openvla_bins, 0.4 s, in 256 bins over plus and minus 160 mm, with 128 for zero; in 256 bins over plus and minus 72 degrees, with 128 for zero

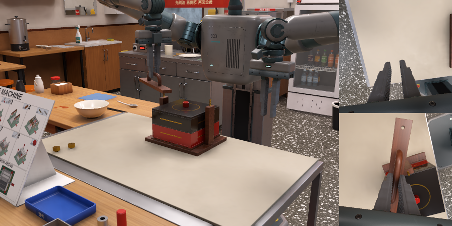R -59 -149 1390, 0 96 29, 91 -12 39, 13. L 316 -2 1157, 1 96 29, -77 -18 61, 19. Base. Camera 517, -1 -96 -29

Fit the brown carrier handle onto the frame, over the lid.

191 120 95 128 99 119 1 128 128 128 128 128 128 38 128 128 128
